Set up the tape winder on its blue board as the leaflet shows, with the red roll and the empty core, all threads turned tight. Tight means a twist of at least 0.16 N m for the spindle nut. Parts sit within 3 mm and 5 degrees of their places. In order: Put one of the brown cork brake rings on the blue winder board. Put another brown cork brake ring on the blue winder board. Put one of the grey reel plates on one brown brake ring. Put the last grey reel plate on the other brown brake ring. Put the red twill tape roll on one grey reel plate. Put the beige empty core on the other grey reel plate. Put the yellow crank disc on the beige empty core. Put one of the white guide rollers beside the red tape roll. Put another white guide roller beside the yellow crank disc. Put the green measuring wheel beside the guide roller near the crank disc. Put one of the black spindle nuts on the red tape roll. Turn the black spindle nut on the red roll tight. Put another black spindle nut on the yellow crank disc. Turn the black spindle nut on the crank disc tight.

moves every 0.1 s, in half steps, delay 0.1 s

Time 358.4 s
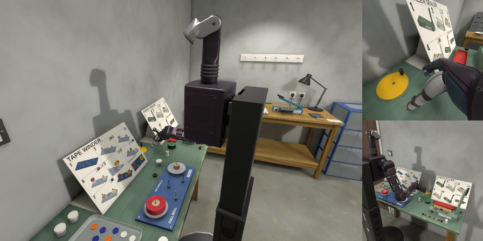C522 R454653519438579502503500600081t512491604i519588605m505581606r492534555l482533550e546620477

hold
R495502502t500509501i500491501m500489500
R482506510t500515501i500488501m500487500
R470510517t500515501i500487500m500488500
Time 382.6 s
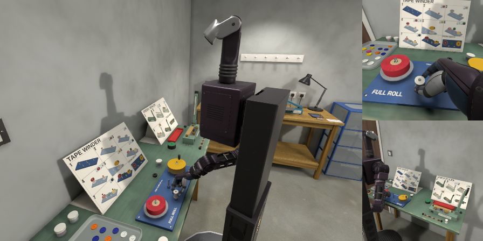C522 R498659409468580449415500553009t513524604i513554606m506538553r492535547l482535543e594619445

Rt500493500i500507500m500500505r500499504
Rm500500505l501499504
R498500499m500500504r500500502l501499503
Rt499500500m500499504l500499503
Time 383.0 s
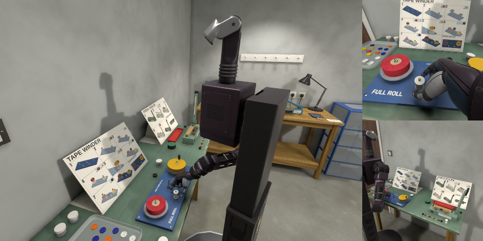C522 R498659409468580449415500553023t513515604i513564606m506538558r492534551l482534546e594619445

R501494503r500500502
R505484509500502500500
R511472523500506500500r500500502l500500501
R519460535500512500500e531486514
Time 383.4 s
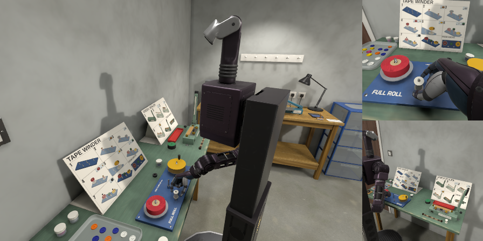C522 R498657409468580449415500553023t512515604i513564606m506537562r492534553l482533549e595619445

R527452556500518500500
R535452578499524502500r500500501
R540466595501528503500
R540484604502530501500
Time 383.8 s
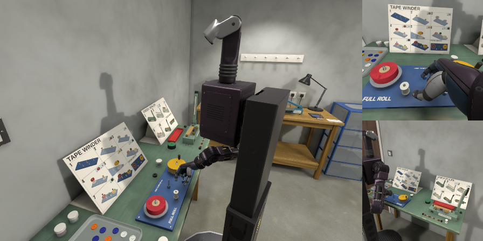C522 R504648420462580453422500563023t512515604i513564606m506537562r492534555l482533550e603615449

R539498611502532501500e552462531
R537506612499534502500e548462531
R537510612499534502500
R537510612500534500500
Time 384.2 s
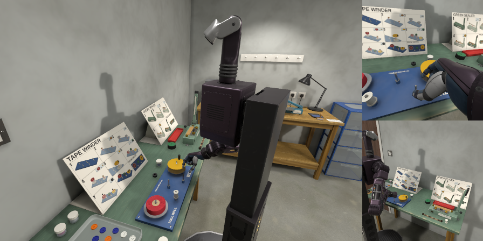C522 R512647442452579462437499578023t512515604i513564606m506537562r492534555l482533550e614607455

R537510612502534501500
R535510611502534501500e527472513
R537512612502534501500e522474514
R537512612502534501500
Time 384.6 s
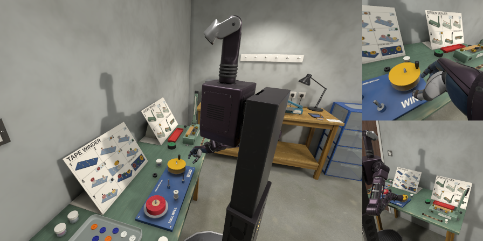C522 R519648464444579474456499590023t512515604i513564606m506537562r492534555l482533550e620600458

R539510612499534502500
R537510612499534502500
R537510612502534501500e504492515
R536510613502534501500
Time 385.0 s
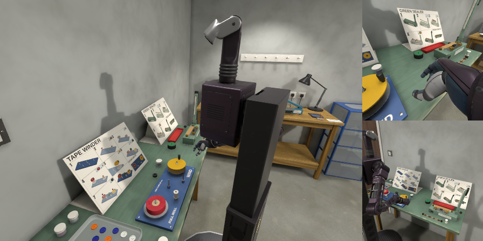C522 R527650487438578486477499597023t512515604i513564606m506537562r492534555l482533550e623597461

R536510613500534500500
R537510612500534500500
R537510612500534500500e490506522
R535508611502534501500e486508526
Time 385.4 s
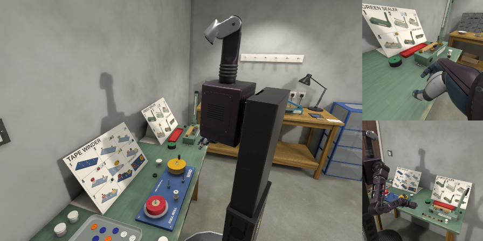C522 R535652510436577500499499600023t512515604i513564606m506537562r492534555l482533550e623596465

R535508611502534501500e481508531
R535508611500534500500
R535508611500534500500
R536508609500532500500
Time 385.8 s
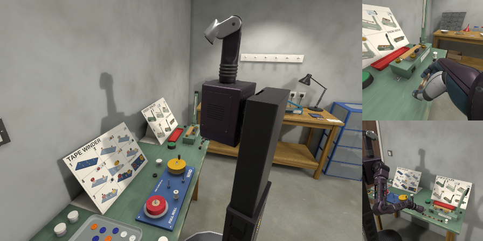C522 R542653532437576515522499598023t512515604i513564606m506537562r492534555l482533550e619597471

R536508609500532500500e468512540
R536508609500532500500e464512545
R535508611502534501500e458512549
R533506610502534501500
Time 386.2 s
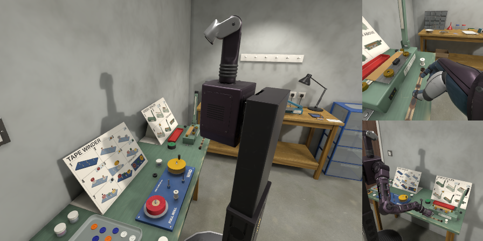C522 R550655555441576528542500591023t512515604i513564606m506537562r492534555l482533550e613600479

R531506600500532500500
R528506588500526500500
R523504570500522500500
R516502551501516498500
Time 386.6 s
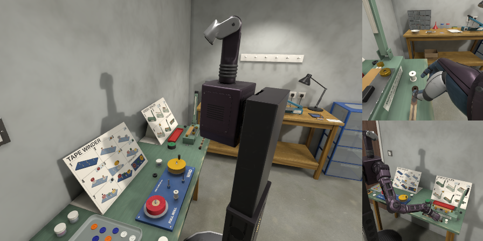C522 R557657576447575540560500580023t512515604i513564606m506537562r492534555l482533550e604602488

R508502530501510498500
R503500512
R499498502500502500500
hold
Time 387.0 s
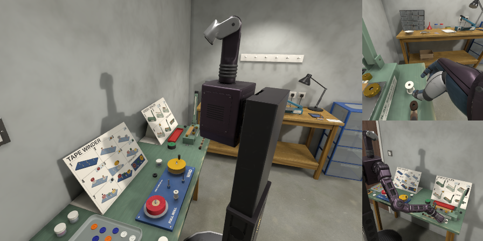C522 R560657584451575544566500575023t512515604i513564606m506537562r492534555l482533550e598603492

hold
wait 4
R501498498
hold
hold
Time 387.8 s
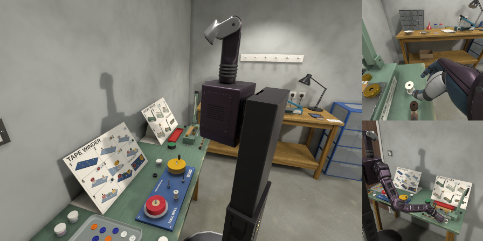C522 R560657583451575544567500574023t512515604i513564606m506537562r492534555l482533550e598603492

hold
R490514507
R480530515
R473540521
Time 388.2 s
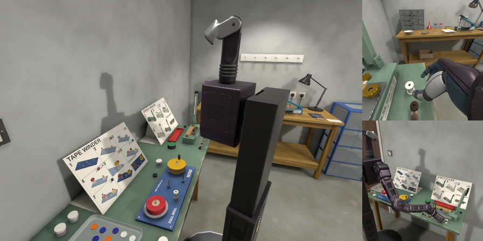C522 R559659584451575544567500575023t512515604i513564606m506537562r492534555l482533550e597603492

R473538521
R479530517
R484520510
R492510503
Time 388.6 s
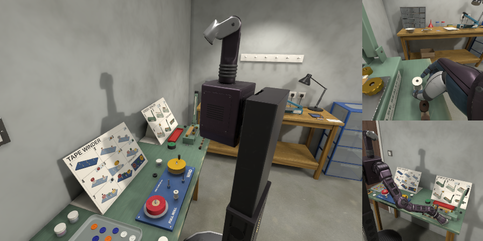C522 R555666589451575544567500575023t512515604i513564606m506537562r492534555l482533550e586606495

hold
hold
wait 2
Rt500505500i500494500
hold
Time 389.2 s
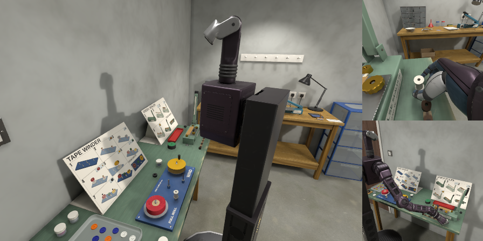C522 R554667589451575544567500574022t512515605i513564606m506537562r492534555l482533550e584607495

Rt500505500i500494500
Rt500504500i500494500
Rt500504500i500494500
Rt500504500i500494500
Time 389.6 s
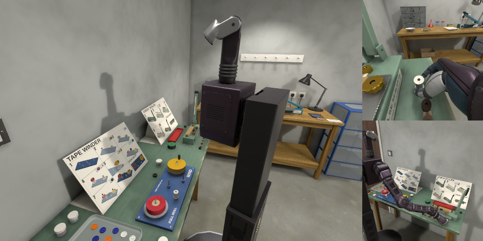C522 R554667589451575544567500574013t513521605i513556606m506537562r492534555l482533550e584607495

Rt500505500i500493500
Rt500504500i501493500
Rt500501500i500497499
Rt501507498i502492497m500500499r500500499l501500499
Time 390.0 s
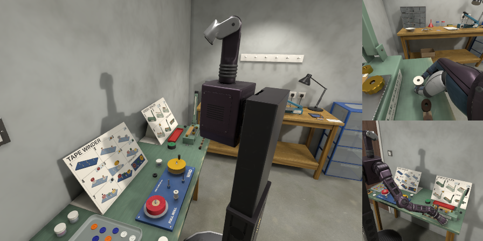C522 R554667589451575544567500574007t513524605i513550607m506537562r492534555l482533550e584607495

Rt501514496i502487495m500500497r500500497l501500498
Rt502517494i503485494
R498496499m500500497l501500498
R499486497t502516495i503484494m500500497r500500498l501500498
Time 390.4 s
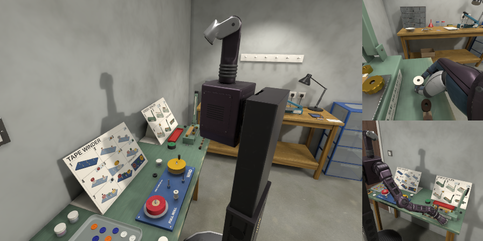C522 R554667589451575544567500574005t513525604i514550606m506537560r492534553l483533548e584607495

R497474492501498498500r500500498e526488501
R493464477501494498500m500500497r500500498l500500498
R486462454500490500500
R477468426500484500500m500500498r499500498l500500498
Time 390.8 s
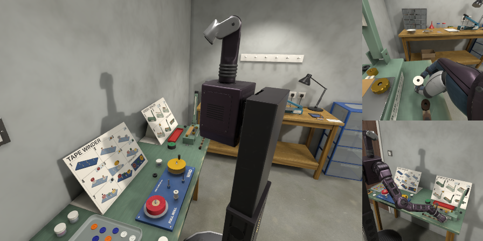C522 R553662586451576543565499576005t512525604i516549606m506537556r492534551l483533546e589605495

R472480403500478500500t504516495m500500498r499500498
R467488390500474500500e566496451
R467490386499472502500e559492452
R465490385499472502500m500501499r500501499l500501499e553492452
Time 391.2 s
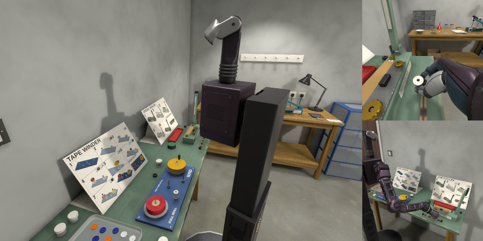C522 R547658567445576535553499585005t513525604i516549606m506537554r491534549l482533544e601605486

R464490387500472500500e545494450
R464490387500472500500e539494454
R464490387500472500500e534494454
R464490387499472502500t505516495r500501499l500501499e529494456
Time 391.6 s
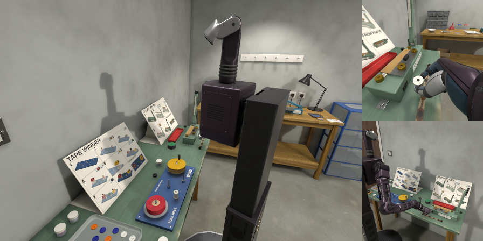C522 R541656545440576524537499593006t513525604i516549606m506538553r492535548l482534543e611604476

R464490387499472502500e526494459
R464490387499474502500e523494460
R464490387500474500500
R463490388500472500500
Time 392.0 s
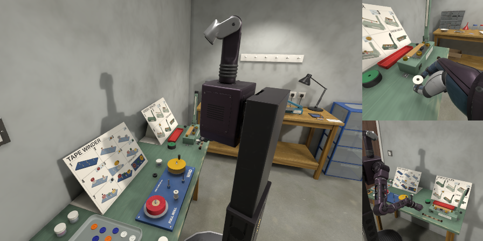C522 R534654522436576513520500598006t516525604i516549606m506538553r492535547l482535543e616603468

R463490388500472500500
R462490386500472500500e509498467
R463490388500474500500e507500470
R463492388497474501500
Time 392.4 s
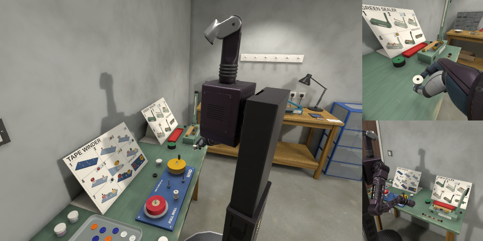C522 R526651496435576500499499600006t516525604i516549606m506538553r492535547l482535543e618603458

R463490388497472501500
R463490388500472500500
R463490388500472500500e495506469
R463490388500474500500e490508473
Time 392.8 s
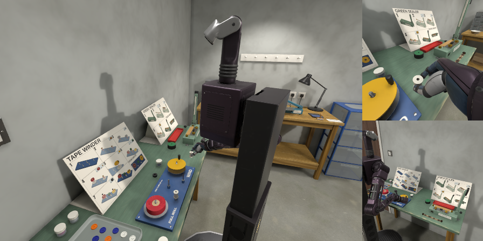C522 R519650477436576489483499599006t516525604i516549606m506538553r492535547l482535543e618604452

R462490390499474502500
R463490388498472499500
R464490391498472499500
R467490404500476500500
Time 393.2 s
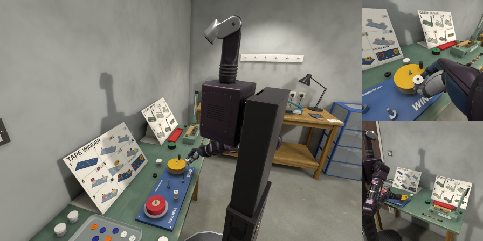C522 R512648454439576478465500594006t516525604i516549606m506538553r492535547l482535543e615606445

R471494419500480500500e482512476
R478504442498486499500e485510489
R486512463497490501500e489508495
R493510481e495504497
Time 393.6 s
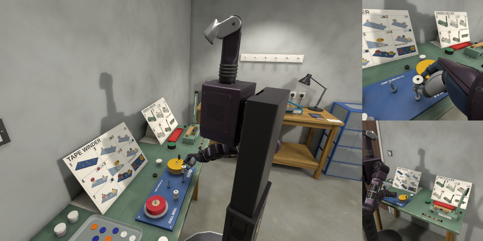C522 R508647439442576470454500589006t516525604i516549606m506538553r492535547l482535543e611608439

R496504494500498500500
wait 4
R497502501
hold
hold
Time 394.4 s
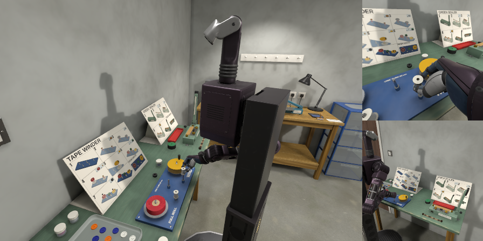C522 R507648438442576469453500588006t516525604i516549606m506538553r492535547l482535543e610609439

R497500501
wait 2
Rt501516495r500501500
R497504501506500496500
R498506504511500494500
R498510504
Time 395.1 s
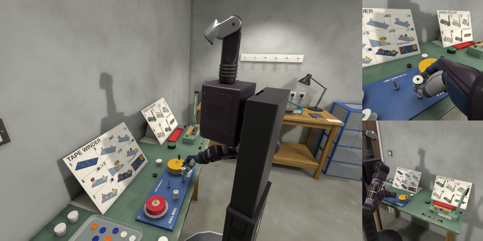C522 R507649438443577471453498588006t516525604i516549606m506538553r492536547l482535543e610609438

R499512502
R500514500
R498512499
R498510499
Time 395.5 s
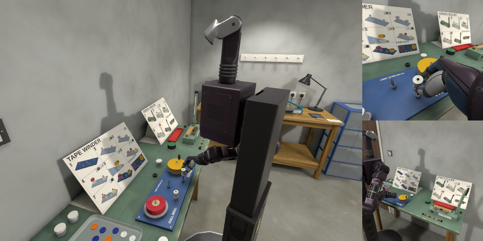C522 R508651439444579473453497588006t516525604i516549606m506538553r492536547l482535543e610609438

hold
hold
hold
R498508499
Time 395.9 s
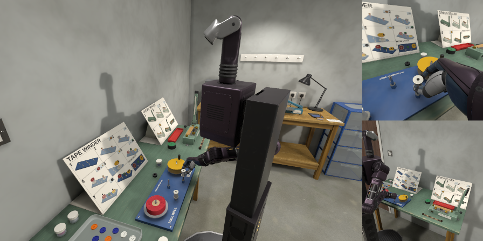C522 R508652439444579473453497588006t516525604i516549606m506538553r492536547l482535543e610609438

R498518499501500498500
R498530499
R498534499
R498528499
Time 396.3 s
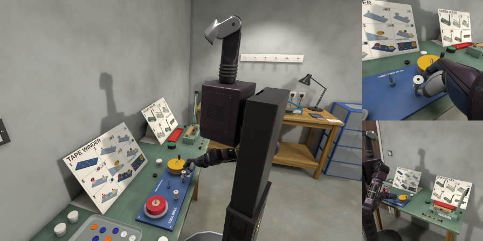C522 R508655439445579473453497588006t516525604i516550606m506538553r492536547l482535543e609610437

R498516499
R498508499
hold
hold
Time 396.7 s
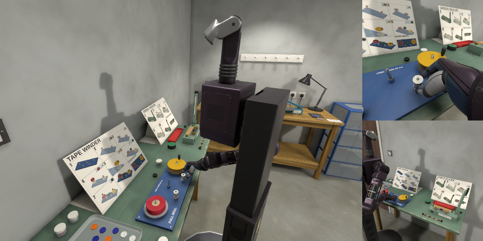C522 R508659439445579473453497588006t516525604i516550606m506538553r492536547l482535543e608610436

hold
Rt501508498i500491497
Rt500499500i500499500
Rt500498500i500502500
Rt500496500i500504500
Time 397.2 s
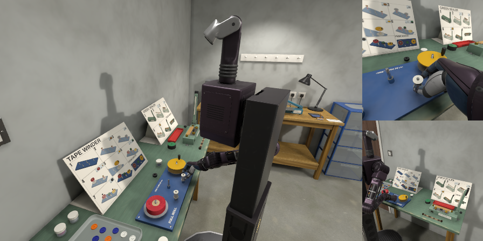C522 R508659439445579473453497588008t516524605i516551606m506538553r492536547l482535543e608610436

Rt499490500i500512499m500499502r500500501l500500501
Rt498489500i498514499m500500505r500500503l500499502
Rt498495500i498509499m500500505r500499504l500498505
Rt498499500i497503500m500500505r500498506l500500504
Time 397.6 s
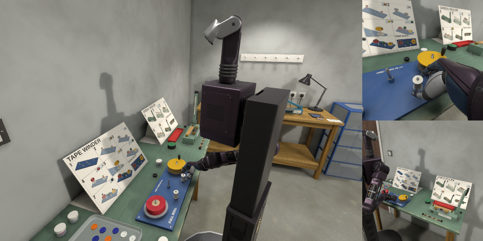C522 R508659439445579473453497588023t514514605i515563606m506537556r492536549l482534544e608610436

Rm500499504l500500502
Rm500499504l501500501
R502496501r500500502l500500501
R507486503500502500500
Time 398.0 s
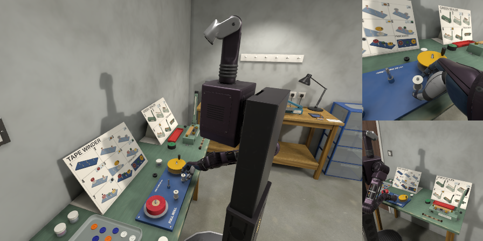C522 R508659439445579473453497588023t513515605i513564606m506536562r492534554l482533547e608610436

R516472512r500500501l500500501e520488514
R525460522500504500500l501499502e529482522
R525454540500506500500e532480535
R520454566500508500500
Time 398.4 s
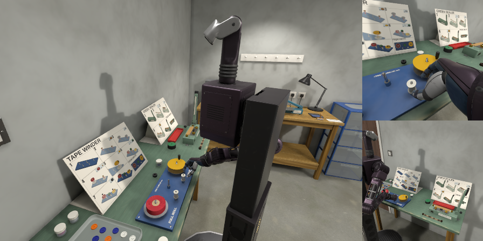C522 R512653442444579474455497589023t513515605i513564606m506536562r492534555l482533549e612608439

R508466587500510500500
R492486600498512499500
R479502603498512499500
R472508604500510500500e472516575
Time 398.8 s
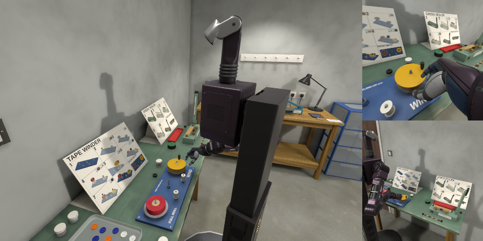C522 R513648460443579478461498592023t513515605i513564606m506536562r492534555l482532550e615606450

R470510603500510500500e469512576
R470512603501510498500e467508571
R472512604501512498500e465506566
R472512604500512500500
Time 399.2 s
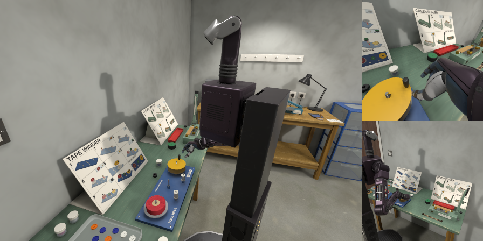C522 R508650480441579481467498594023t513515605i513564606m506536562r492534555l482532550e609609464

R472512604500512500500
R472512604498510499500
R471510601498510499500
R472510604500510500500
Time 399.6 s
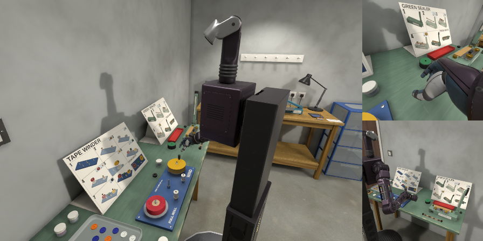C522 R503652501440579485474499597023t513515605i513564606m506536562r492534555l482532550e603609476

R473510602500510500500e459494551
R473512602501510498500e454492552
R474510596501510498500e455494545
R477508584500510500500e457494535
